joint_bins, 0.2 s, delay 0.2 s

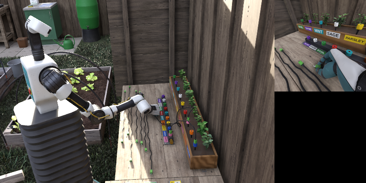R joints 30 1 65 32 -52 14, 638 -128 15, 11 63 -77, 99 -17 0, 0, tips 15 37 124, 17 59 125, 6 43 72, -10 40 64, -21 39 57. Torso joints 420. Base. Camera -248 -1540 1066, 43 77 -47, 86 -51 -6

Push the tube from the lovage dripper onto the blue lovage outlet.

128 128 128 128 128 128 0 129 128 128 128 127 128 128 128 127 128 128 127 128 128 127 128 128 128 128
